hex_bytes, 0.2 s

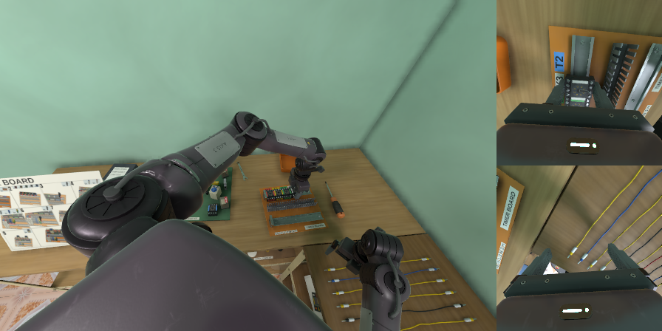R 331 652 125, 0 100 0, 73 0 -68, 110. L 226 685 442, 0 100 0, 14 0 -99, 51. Base. Head 43 48. Camera 712, 0 75 67, 100 0 0

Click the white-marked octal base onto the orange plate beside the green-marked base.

8048028028008008000007FE7FE7EC8008008009FA800800800800800
